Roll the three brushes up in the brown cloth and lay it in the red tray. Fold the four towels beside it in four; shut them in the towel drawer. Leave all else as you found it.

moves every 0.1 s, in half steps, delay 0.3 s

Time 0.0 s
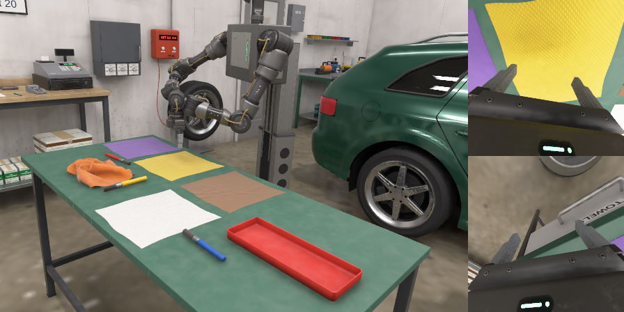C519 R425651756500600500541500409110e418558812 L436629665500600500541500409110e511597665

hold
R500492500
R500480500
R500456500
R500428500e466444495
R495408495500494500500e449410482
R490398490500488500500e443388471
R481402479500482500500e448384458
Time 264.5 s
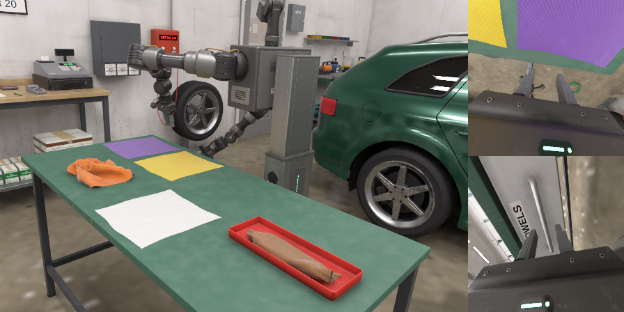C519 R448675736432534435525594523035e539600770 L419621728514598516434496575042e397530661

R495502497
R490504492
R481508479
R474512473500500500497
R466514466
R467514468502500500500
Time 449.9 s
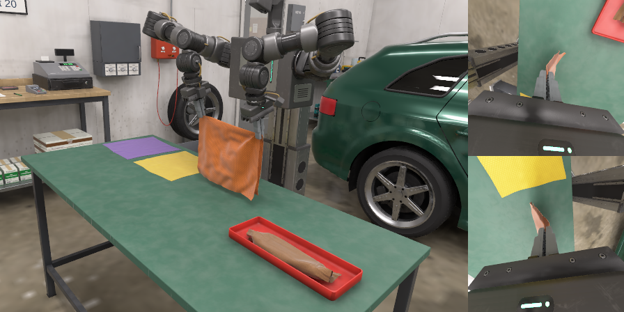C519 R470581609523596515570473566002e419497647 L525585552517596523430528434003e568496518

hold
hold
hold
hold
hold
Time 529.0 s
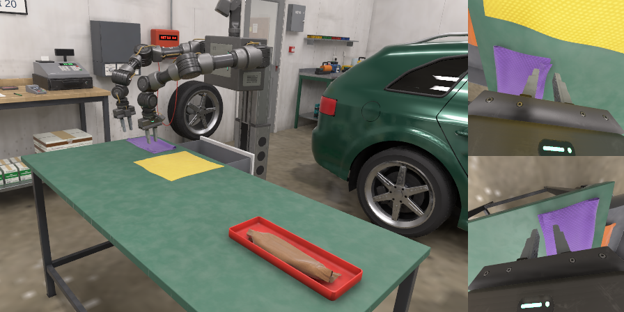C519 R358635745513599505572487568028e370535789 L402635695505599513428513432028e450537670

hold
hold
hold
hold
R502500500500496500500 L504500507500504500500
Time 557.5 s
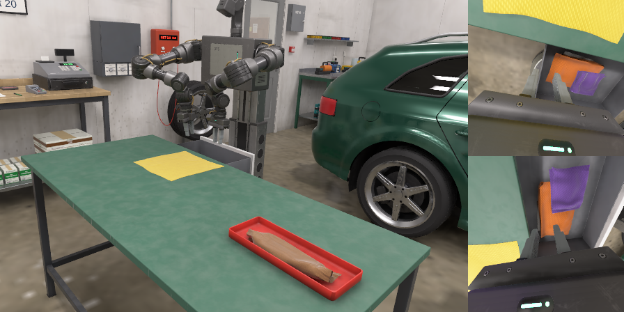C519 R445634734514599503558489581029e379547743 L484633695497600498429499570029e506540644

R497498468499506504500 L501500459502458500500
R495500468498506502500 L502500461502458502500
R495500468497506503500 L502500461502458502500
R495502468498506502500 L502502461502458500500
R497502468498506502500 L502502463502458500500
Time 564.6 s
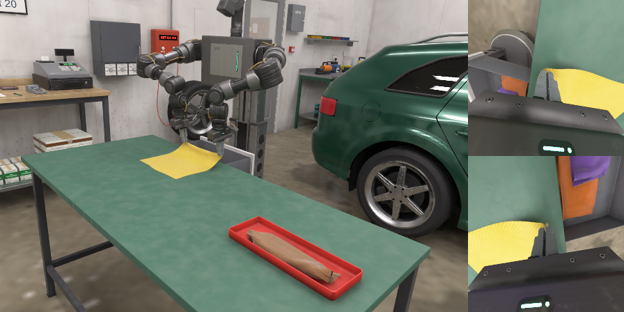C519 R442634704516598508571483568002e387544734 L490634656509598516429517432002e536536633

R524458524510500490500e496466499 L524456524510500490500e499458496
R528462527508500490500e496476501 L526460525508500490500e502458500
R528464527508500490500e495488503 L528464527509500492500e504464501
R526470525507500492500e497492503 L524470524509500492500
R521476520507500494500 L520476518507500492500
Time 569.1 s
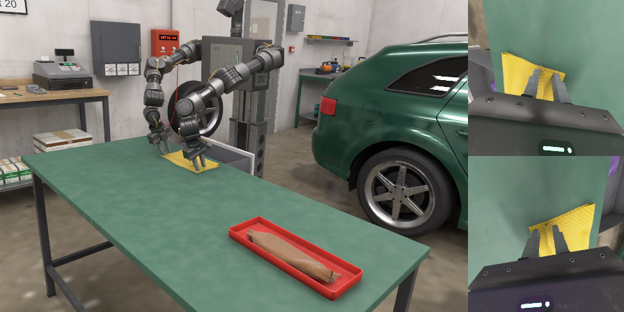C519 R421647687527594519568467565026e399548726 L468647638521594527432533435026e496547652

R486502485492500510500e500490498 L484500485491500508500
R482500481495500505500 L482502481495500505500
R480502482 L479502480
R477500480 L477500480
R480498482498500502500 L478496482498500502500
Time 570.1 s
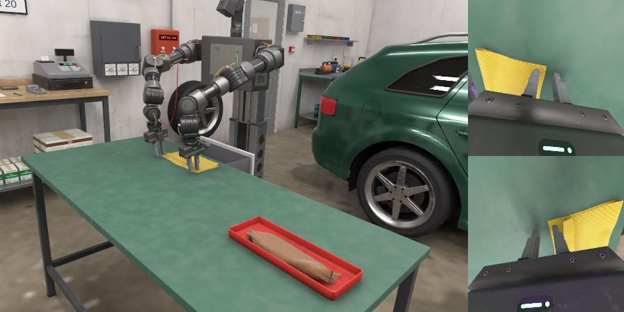C519 R414647680515599507571484568026e397545727 L460647631508599515429516432026e500545648

R513466512497500503500 L513466512497500503500
R513464514497500503500 L511466514497500505500
R513466514497500503500 L513466514
R513466514 L513466512497500503500
R510474510498500502500 L510474510
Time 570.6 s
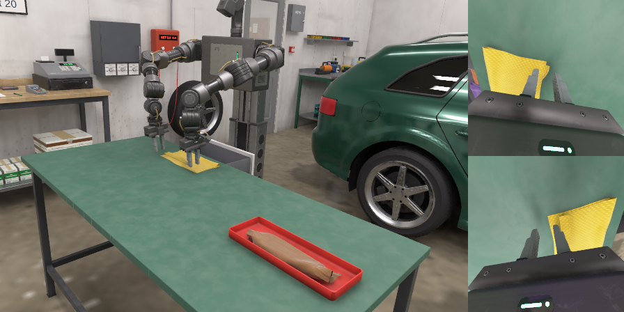C519 R414640680512599504572488569029e393540729 L461640632505599512428512432029e507539643

R508484507 L506482507
R503492503
hold
R500500500 L500500500
hold
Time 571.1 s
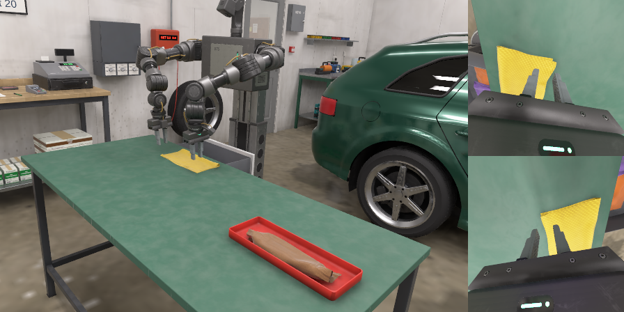C519 R417633683510599502572491569029e389536731 L464633634503599510428509431029e513534639

hold
hold
R507500503500496502500 L498500502500504502500
R514500507498492502500 L497500503500510502503
R527500513498482502500e507488494 L493500508502518502500
R536500517499474504503 L488500511504526501500
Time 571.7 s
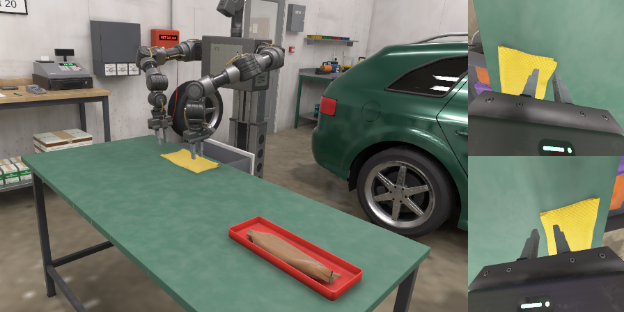C519 R417633683510599502572491569029e389536731 L464633634503599510428509431029e514533639

R547500520499466504500 L485500516504532501500
R552502522497464507500 L483502518505536503500
R554502521497462507500 L481502518505538503500
R553502517497462507500 L481502518505538503500
R550502514499462506500 L481502518504538501500
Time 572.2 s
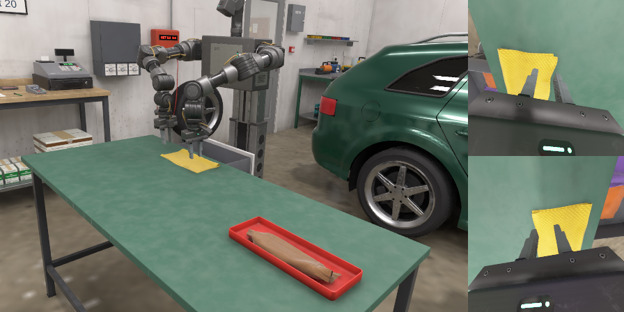C519 R424633686507600503560494580032e391534729 L462633636504599512417510444032e511533640

R548502512499462506500 L481502518506538501500
R545504509497462505500 L481504518507538503500
R542504505497462505503 L481502518505536503503
R537504502497462507500 L482504520505536503500
R538502498499462506500 L480502521505538503500
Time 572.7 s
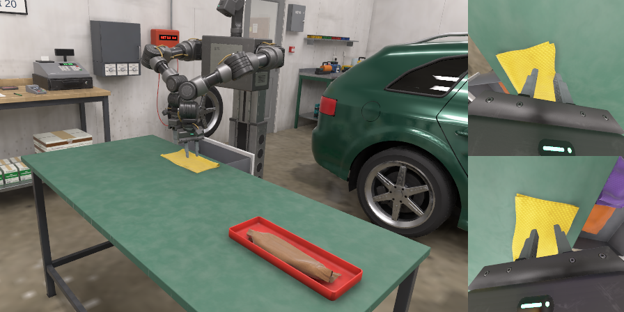C519 R437634690500600502529498596032e400533723 L457634641507599515403510477032e503533645

R534502495497462507500e542490479 L480504523505538503500
R531504493497462507500 L480504521504538501500
R533504493497462507500e539500483 L480504521504538501500
R533506491499462506500e532516489 L478504521504538501500e469512525
R532506489499462504500e530518489 L478506521505536503500
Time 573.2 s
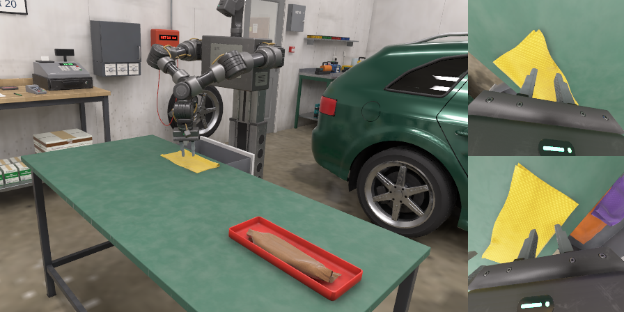C519 R446635689494600499497501600035e409531718 L452635646509598517401508509035e496532649

R532506487497462505500e532518489 L478508523507536503500
R531506483497462507500e533522491 L478506523507538503500
R531506483497462507503e529524494 L478504523505538503503e471512527
R531508483497462507500 L477506525504538501500
R529506482497464505500 L478508523504536501500
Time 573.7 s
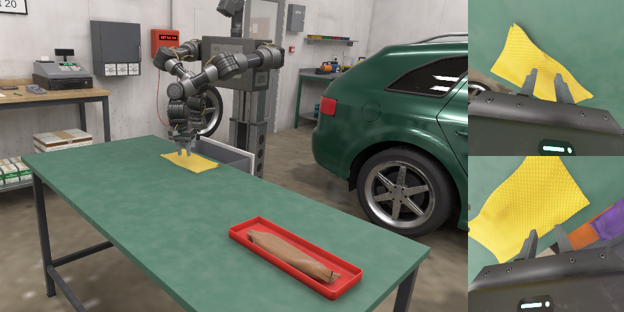C519 R454636687491599495465501594035e417535715 L447636651513598518408505539035e488534655

R526506480497466505500e531510493 L478508523504534501500e468518533
R522506481497468505500e522518497 L482506520505532503500e477520525
R517506484499476504500e518518498 L485506516502524502500
R510504490498484502500 L490504510502516502500
R505502495
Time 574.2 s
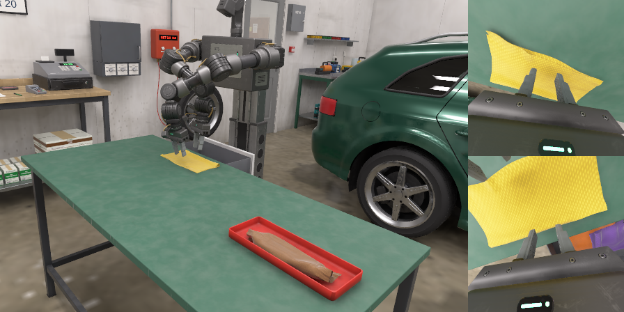C519 R460638683488599490441501581038e423537714 L442638656517597517423502563038e482537662

hold
hold
hold
R500502500 L500502500
R500506498 L500506500
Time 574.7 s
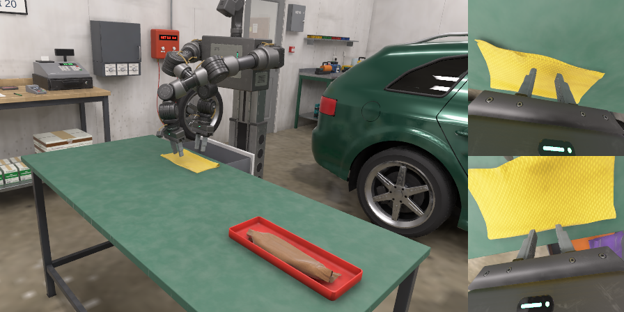C519 R463639680488598488431500573038e426539713 L440639659517597517431500573038e479539665

R497516497 L500516500
R499524496e503528503 L502524498
R499532496e502542508 L502532498e494538518
R499536496e504542507 L502536498
R498536498 L500534500
R498530500 L500530500
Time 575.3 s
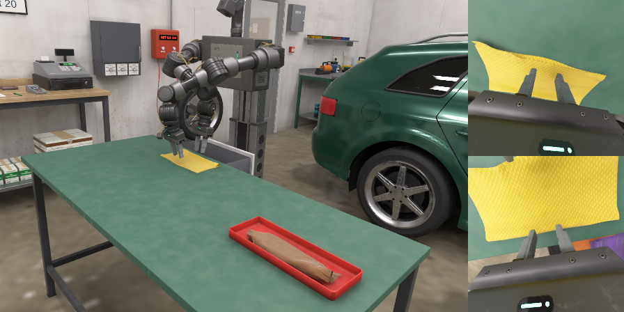C519 R463641680488598488431500573038e426542714 L440641658517597517431500572038e479542666

R500520502 L500520502
R500512500500498500497e501518504 L500514500498500500497
R500506500 L500506500500500500496
R500504500500500500500
R498504502500500500497 L498504502500500500497
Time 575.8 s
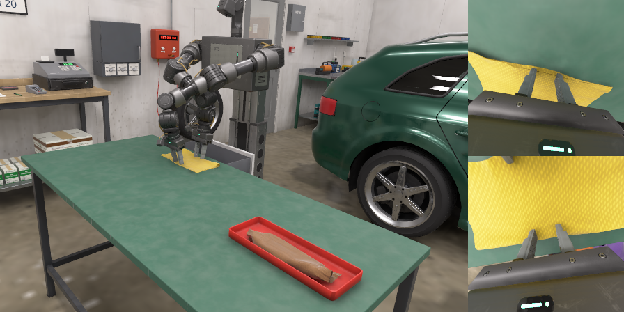C519 R462649679488599488432500573038e427549715 L440649658517597517431500572038e477550671

R497504503
R497504503500500500497 L497504505500500500497
R497504503
R497504503500500500497 L498502502500500500497
hold
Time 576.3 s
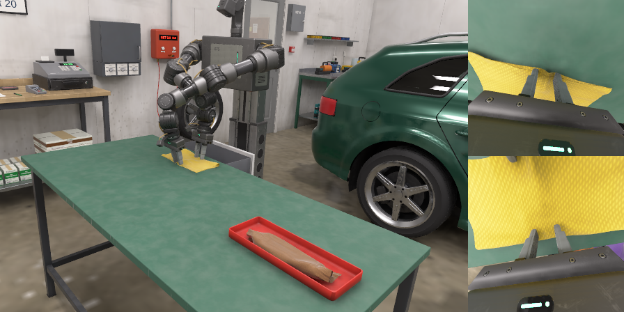C519 R462649679488598488431500572032e427550716 L440649658517597516431500572031e477550672

R498504500502500500497 L500504500502500500497
hold
R498504500500500500497 L498502502500500500497
R498504502
R498504502500500500497 L498504502500500500497
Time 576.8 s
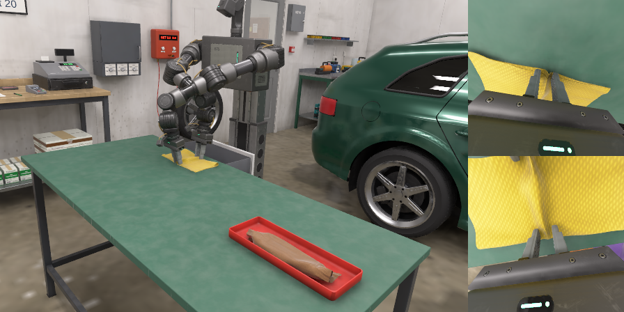C519 R462649680488599488431500572024e426550716 L440649659518597517431500572022e477550672

hold
R498504500500500500497
hold
hold
R498504500500502500497 L500502500500500500497
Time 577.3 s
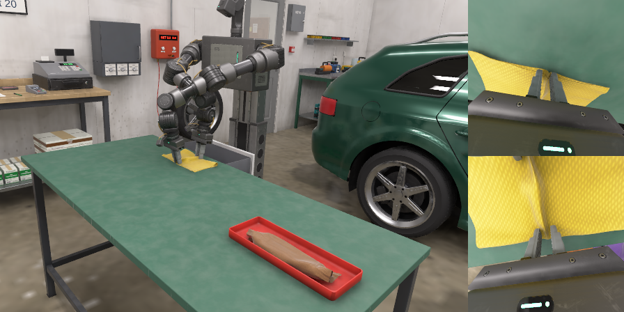C519 R462649680488598488431500572019e426551716 L440649659518597516431500572016e477550672

L498502500500500500496
R498504502500500500497 L498504502502500500497
R497504503
R497504503500500500497 L497502503500500502497
R497504503
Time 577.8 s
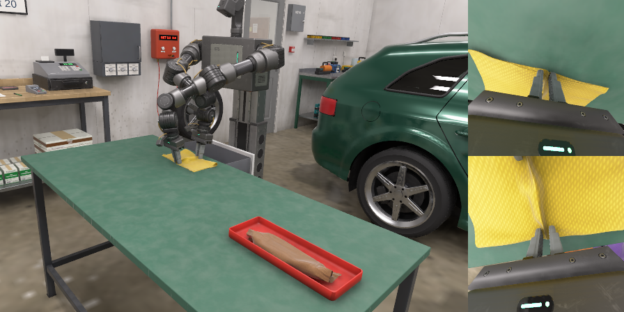C519 R462649680487598488431500573011e426551716 L439649659518597516431501572011e476550673

R498504500502500500497 L498504500500500500497
hold
R498504500500500500500
hold
hold
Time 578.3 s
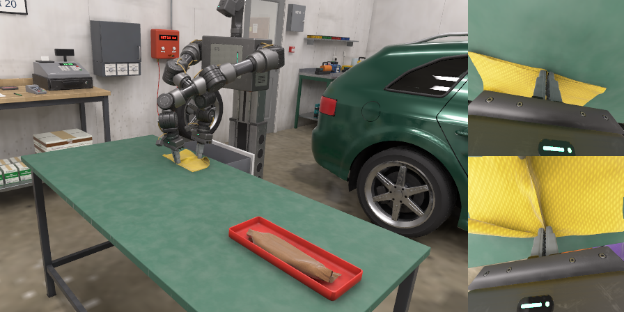C519 R462649680487598488431500572003e426551716 L439649659517597516431500572004e476550673

L500502500500500500508
hold
hold
hold
hold
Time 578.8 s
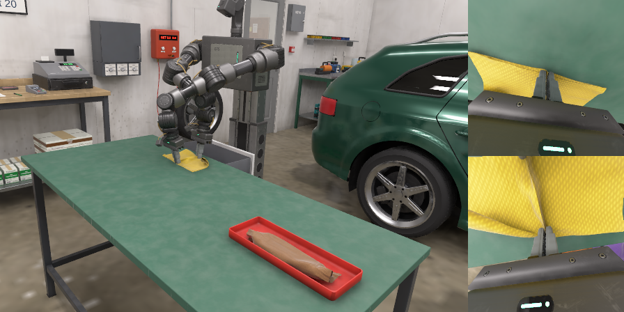C519 R462649680487598488431500572003e426551716 L439649660518597516431500572005e476551673

R498500502 L500500500500500500506
R498496502 L500494500
R498486502 L500484498
R500474502 L500472498
R502460502 L500462500
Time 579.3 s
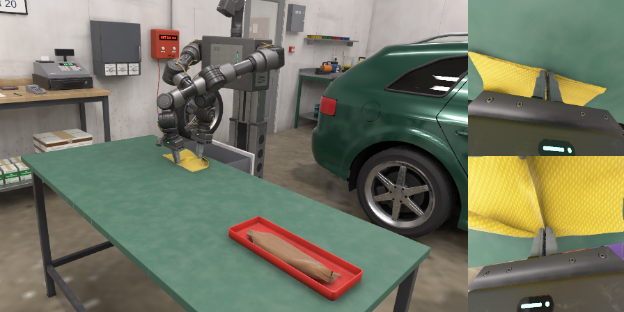C519 R462649680487598488431500572002e425550716 L439649660518597516431500572005e476550673

R502452500 L500452500
R500450500 L500450500
R500450500 L500448498
R500450502 L500448500
R500448502e498450492 L500448500
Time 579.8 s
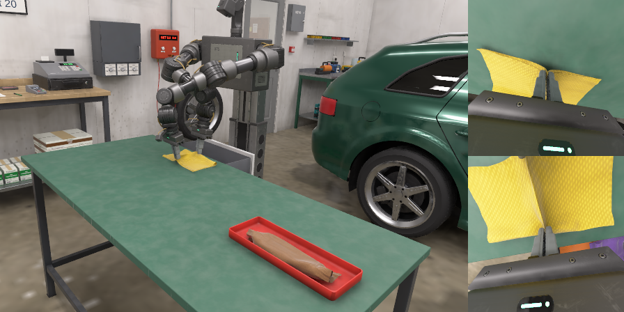C519 R462642681487598488431500572002e424546715 L439642659518597516431500572004e478544669

R500448502e502440491 L500448500
R502448502 L500450500
R502450502 L500448500
R500450502e501452496 L500450500
R500450500 L500450500
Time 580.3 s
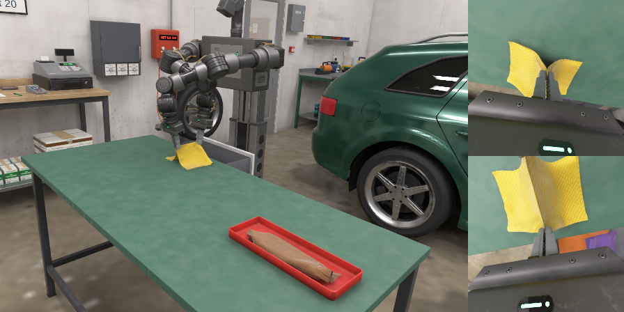C519 R461630681487598488431500572002e422535714 L439630659518597516431500572004e480534664

R500450500e503444497 L500450500e507454492
R502450500e500448502 L500448500e505452495
R500450500e504448501 L500450500
R500456502e503450503 L500456500
R500464502e507458503 L498464500
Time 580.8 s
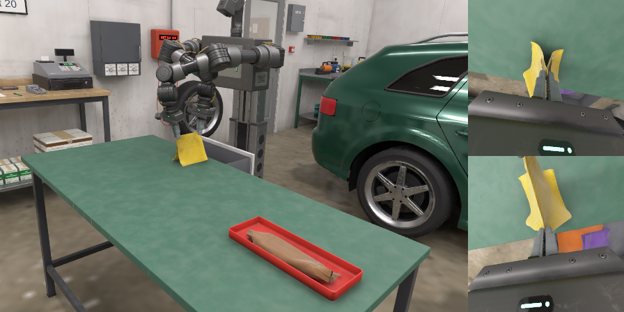C519 R462617681487598488431500572002e422521713 L439616659518597516431500572004e482522661

R500478502e505472503 L500478502
R502484500 L500484500
R500492500 L500494500e502486500
Le500492500
hold
